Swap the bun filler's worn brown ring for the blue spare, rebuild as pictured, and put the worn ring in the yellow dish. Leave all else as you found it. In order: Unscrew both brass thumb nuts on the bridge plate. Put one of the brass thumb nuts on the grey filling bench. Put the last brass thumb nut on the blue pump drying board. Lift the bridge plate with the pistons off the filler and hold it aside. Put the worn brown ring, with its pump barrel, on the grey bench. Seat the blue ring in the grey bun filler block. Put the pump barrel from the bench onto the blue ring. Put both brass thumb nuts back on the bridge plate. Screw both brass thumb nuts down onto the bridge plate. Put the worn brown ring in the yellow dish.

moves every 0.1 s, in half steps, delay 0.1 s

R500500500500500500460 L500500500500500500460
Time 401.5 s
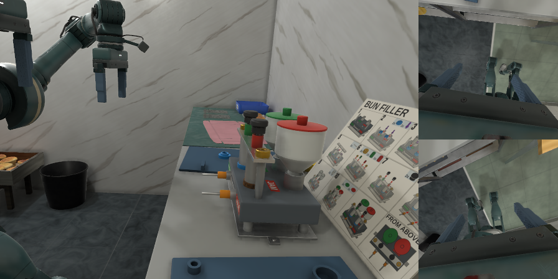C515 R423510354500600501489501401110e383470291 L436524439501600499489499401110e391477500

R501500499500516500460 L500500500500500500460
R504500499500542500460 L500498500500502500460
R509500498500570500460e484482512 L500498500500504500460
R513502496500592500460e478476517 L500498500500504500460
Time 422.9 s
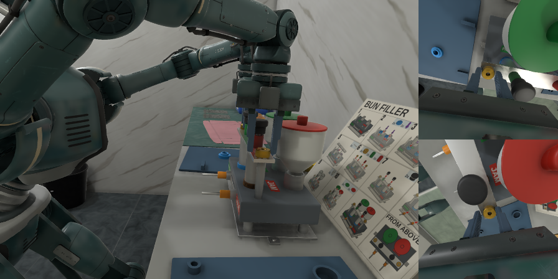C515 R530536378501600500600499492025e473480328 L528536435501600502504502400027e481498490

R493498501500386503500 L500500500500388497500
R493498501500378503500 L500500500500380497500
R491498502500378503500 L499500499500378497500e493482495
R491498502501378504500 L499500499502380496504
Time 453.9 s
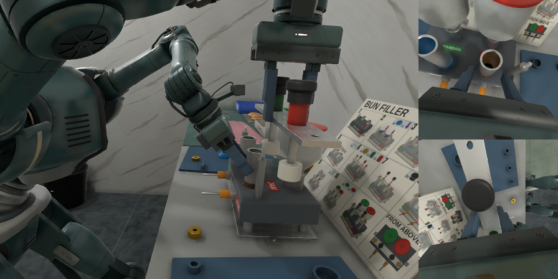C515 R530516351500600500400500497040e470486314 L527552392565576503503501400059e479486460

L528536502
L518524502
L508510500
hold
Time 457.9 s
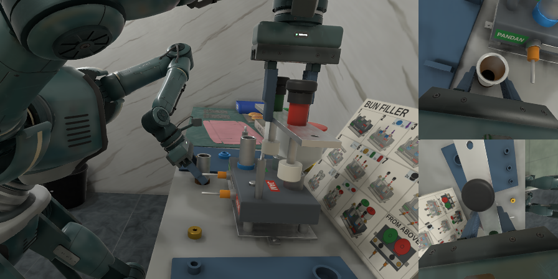C515 R530516351500600500400500498040e470486314 L503578437565576503503501400060e475494497

hold
hold
L496486501500500500508
L493470501
L486444499
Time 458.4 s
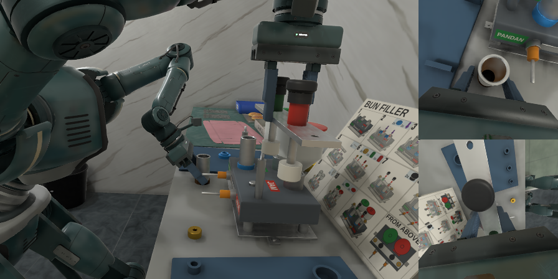C515 R530516351500600500400500498040e470486314 L502576438565576503504501400067e474492498

L480420502501500501500
L477408504501498501500
L478414512500494500500e441450524
L484440539500480500500
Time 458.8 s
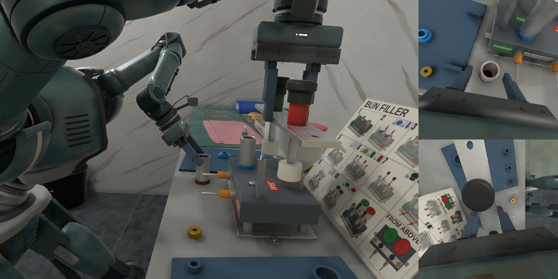C515 R530516351500600500400500498040e470486314 L498558438565576504504501400068e462481503

L493468570500466500500
L507494601500458500500
L517514621501454499492e463532563
L537530620501462499500e475560568
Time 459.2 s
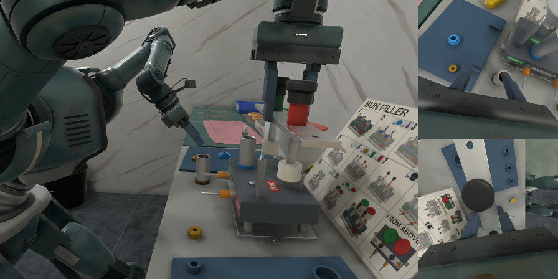C515 R530516351500600500400500498040e470486314 L497553455561576520530501404067e453484515

L558542607500472500500e488588570
L560544591500482500500e490590555
L554540575501486499500e491576541
L540528553501490499500e494550524
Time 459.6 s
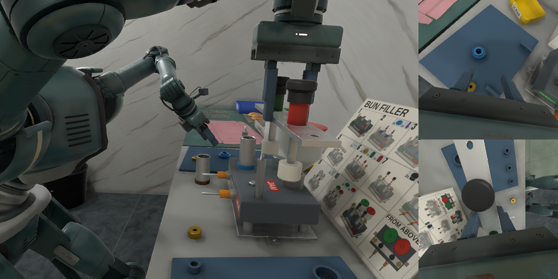C515 R531516351500600500400500498040e470486314 L509561477556577531548501412060e450501528

L524516532
L511506515501498499500
hold
hold
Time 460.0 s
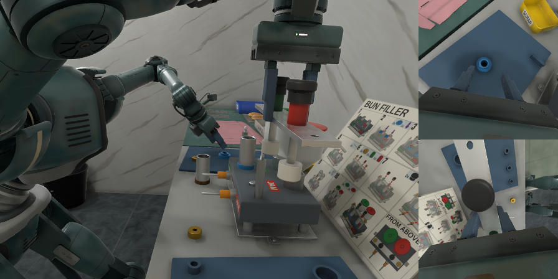C515 R530516351500600500400500498040e470486314 L513564483555576534551501414060e450505529

hold
hold
L504506504
L507512510
L512524519e495524510
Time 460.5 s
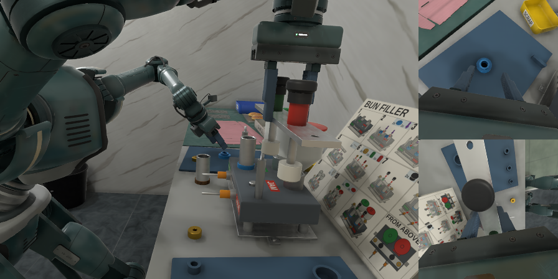C515 R530516351500600500400500498040e470486314 L514566484555576534551501414060e450505529

L518534527e494536514
L523538525
L523534520
L519526512
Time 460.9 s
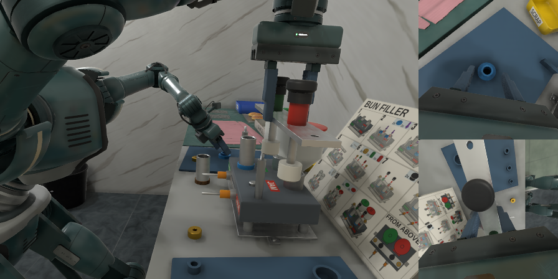C515 R530516351500600500400500498040e470486314 L519573490555576534551501414060e450511531

L511516506
L505508503
hold
hold
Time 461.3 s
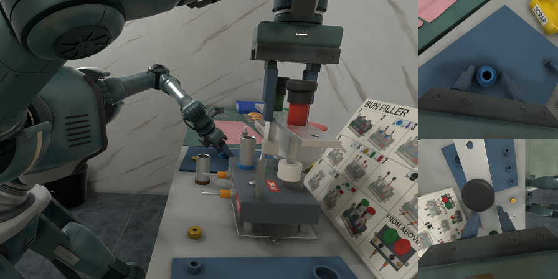C515 R530516351500600500400500498040e470486314 L521576491555576534551501414060e450512531

L499498499500500500472
hold
hold
hold
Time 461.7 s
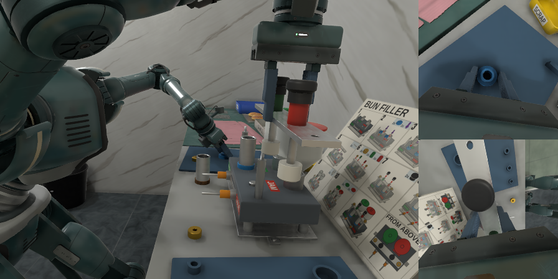C515 R530516351500600500400500498040e470486314 L521576490555576534551501414044e450512531

hold
hold
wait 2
L499488496
L499474490
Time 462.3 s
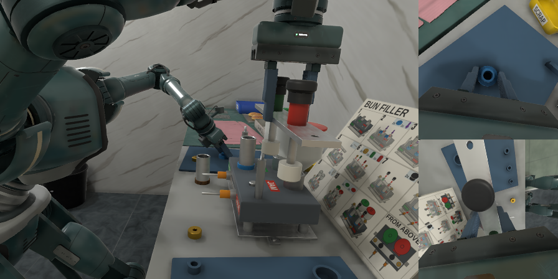C515 R530516351500600500400500498040e470486314 L521575490555576534551501414043e450512531

L498450480
L498432467
L497416446
L496416426
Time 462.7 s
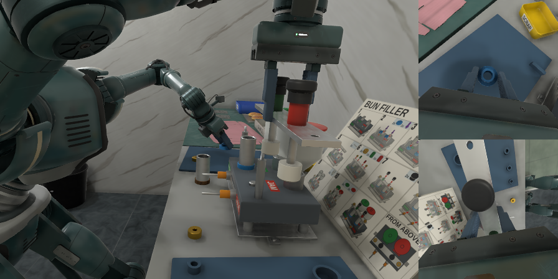C515 R530516351500600500400500498040e470486314 L520561483555576534551501414043e453505527

L494432403e555438435
L492456386e565442417
L491476379e570456405
L491494379e568470396
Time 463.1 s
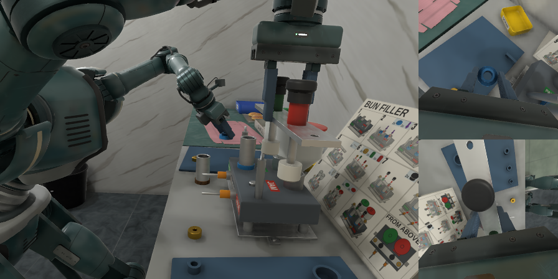C515 R530516351500600500400500498040e470486314 L518550459555576534551502414043e466494510

L493500378e561478391
L491500376499502499500e553484388
L493500372499508499500e543490389
L496500372500518500500e531496397
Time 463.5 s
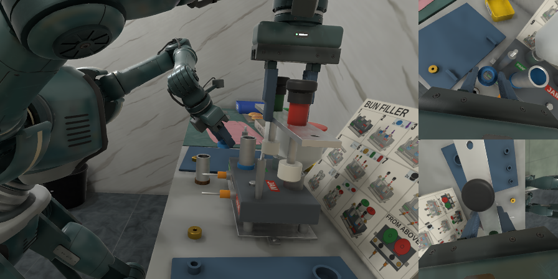C515 R530516351500600500400500498040e470486314 L516550431556576533550501413043e478490485

L500502371500530500500e522502408
L506500371499542499500e516506422
L517502378499548501500e513512440
L534504391499548501500e511518455
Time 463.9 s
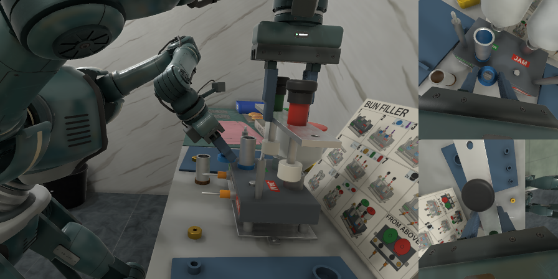C515 R530516351500600500400500498040e470486314 L517550404562576517524502403043e482491467

L554508422499538499500
L565508455499526499500
L556506482
L538504498500504500500
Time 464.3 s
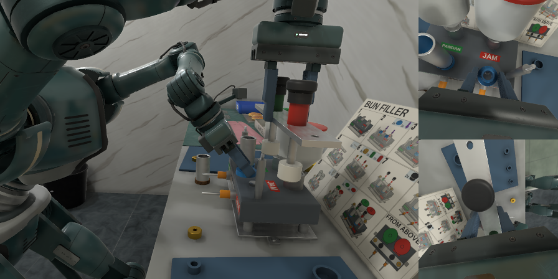C515 R530516351500600500400500498040e470486314 L529552391564576504504501400043e484496462

L521500503
hold
hold
hold
hold
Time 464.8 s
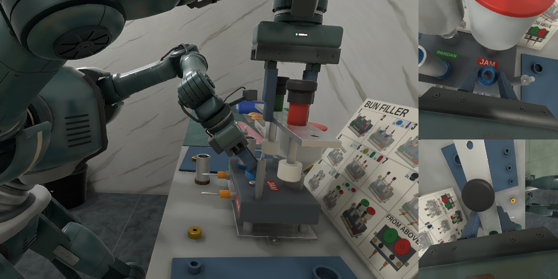C515 R530516351500600500400500498040e470486314 L532552392565576503504501400043e484496462

L493508504
L487516504
L490518504
L496516501
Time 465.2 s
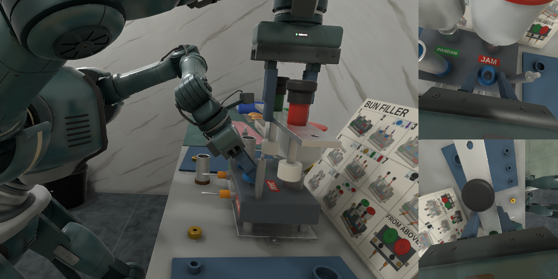C515 R530516351500600500400500498040e470486314 L530555392565576503504501400043e485497463

L500516500
L500516500
L500520500
L500528500
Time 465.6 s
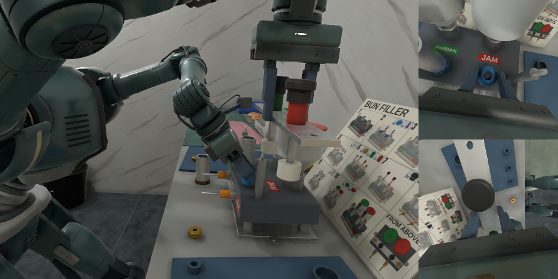C515 R530516351500600500400500498040e470486314 L530556392566575504504501400043e485498462

L500532500
L501534501
hold
L500532500500502506500
hold
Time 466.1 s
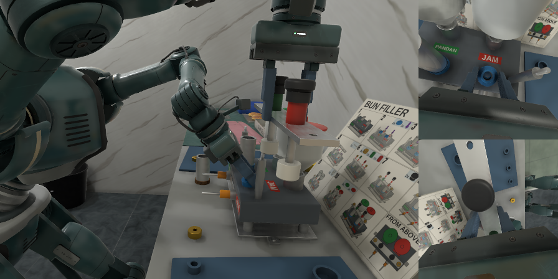C515 R530516351500600500400500498040e470486314 L530557392567574504504501400043e485498462

hold
L500536500
L500540500
L500544500
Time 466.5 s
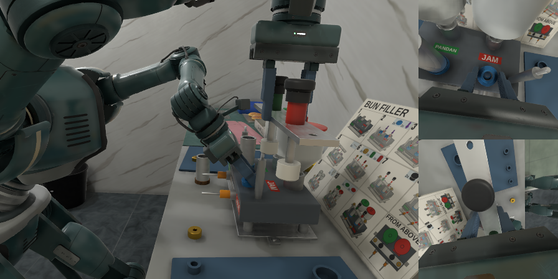C515 R530515351500600500400500498040e470486314 L530557392567574503504501400043e485498462

L499548499
L499554499
L499558499
hold
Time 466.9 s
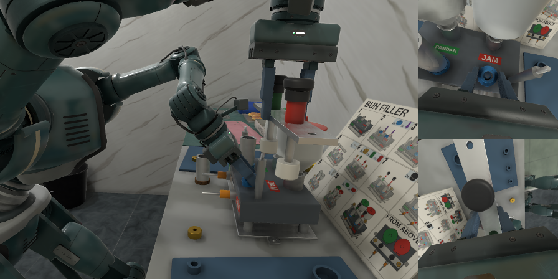C515 R530515352501600500400501497040e470486314 L530557392569572504504501400043e485498462

hold
hold
L499530499
L499506499
L499502499
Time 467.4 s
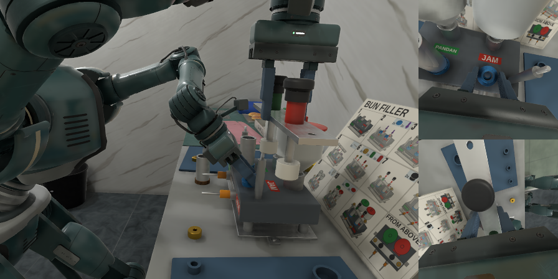C515 R530516351500600500400500498040e470486314 L530557392567574504504501400043e485498462

L499502499498500504517
hold
hold
hold
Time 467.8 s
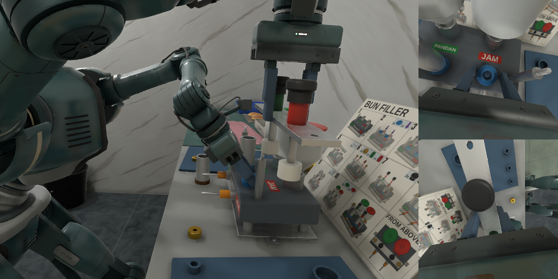C515 R530516351500600500400500498040e470486314 L530557392565576503504501400060e485498462

L500498500
L494492500
L484482501
L463470501
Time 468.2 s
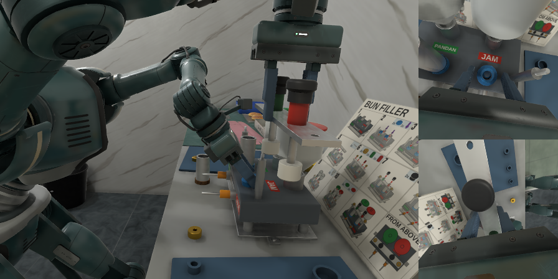C515 R530516351500600500400500498040e470486314 L529556392565576503504501400060e485497463

L442464498
L419474500
L406488506
L411500529500496500500
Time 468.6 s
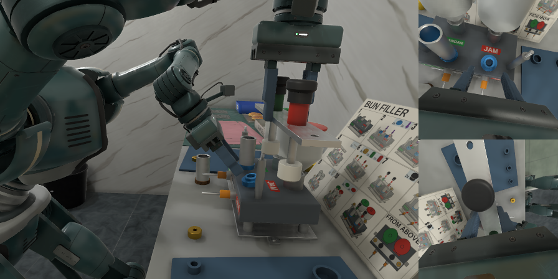C515 R530516351500600500400500498040e470486314 L514550392565576503504501400060e482491463

L426506555500490500500
L443510583500486500500
L453514604499482501500
L458514612499482501500
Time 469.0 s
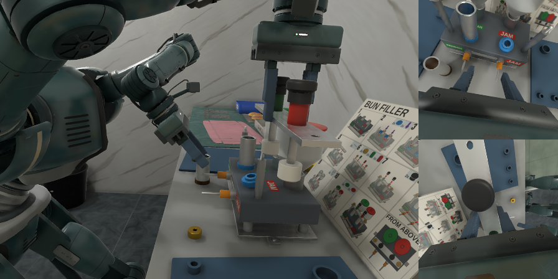C515 R530516351500600500400500498040e470486314 L499551406565576508511501401060e480488474

L460514611500482500500e479494578
L463512597500482500500
L472510579501486501500
L480508556501490501500
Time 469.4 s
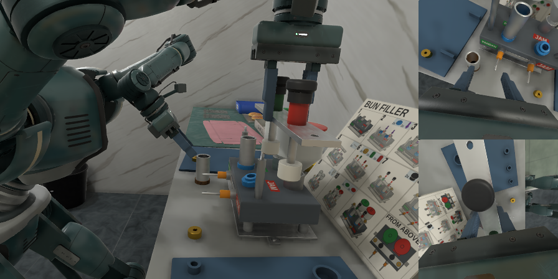C515 R530516351500600500400500498040e470486314 L491554428563576515523500403060e475488490

L487506533499494501500
L493502517
hold
hold
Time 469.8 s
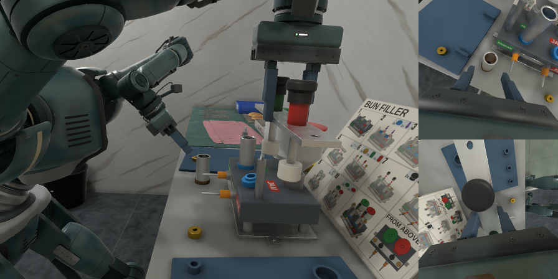C515 R530516351500600500400500498040e470486314 L489555435562576517527499404060e474489494

hold
hold
L506510500
L514522501
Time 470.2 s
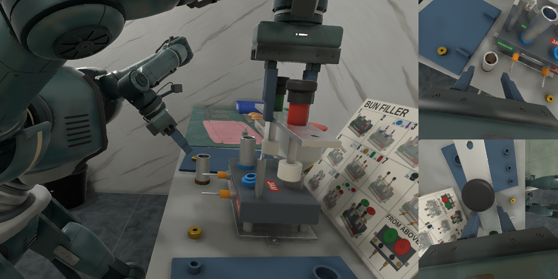C515 R530516351500600500400500498040e470486314 L489555435562576517527500404060e474489494

L527540503
L538554506
L542556511
L540550512
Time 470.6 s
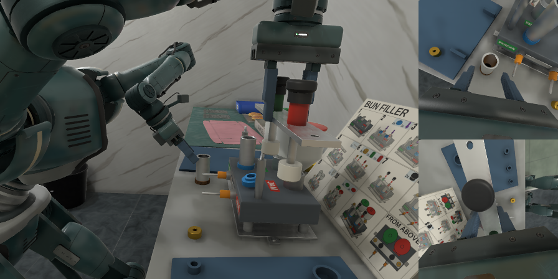C515 R530516351500600500400500498040e470486314 L496564436562577517527500404060e478496495

L529538509
L518524505
hold
L501502501
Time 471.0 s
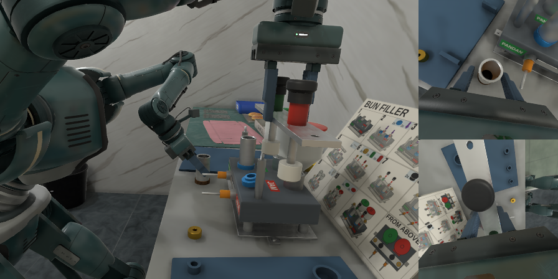C515 R530516351500600500400500498040e470486314 L502572438562576517527500404060e479500496

hold
L499500501500500500471
hold
hold
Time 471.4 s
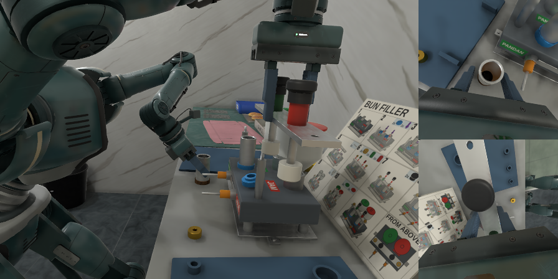C515 R530516351500600500400500498040e470486314 L502572438562576517527500404049e479501496

hold
hold
hold
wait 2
L500488500
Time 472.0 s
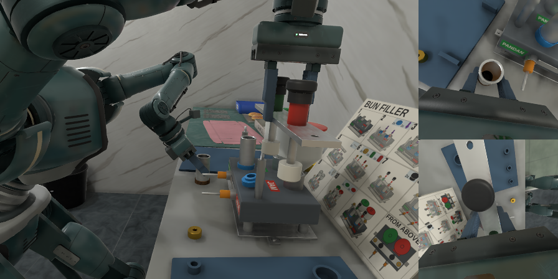C515 R530516351500600500400500498040e470486314 L502572438562576517527500404039e479500496

L501474499e490478501
L505452493
L508430488
L514416482
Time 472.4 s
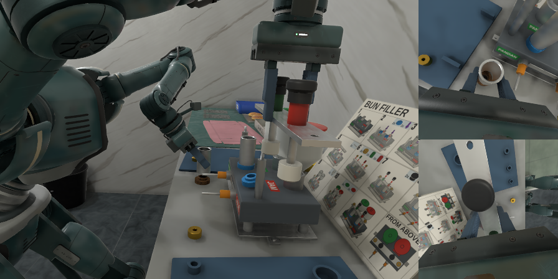C515 R530516351500600500400500498040e470486314 L503562436562576517527499404039e476494497

L520416477
L536434465
L551458452501500499500
L556480434501504499500
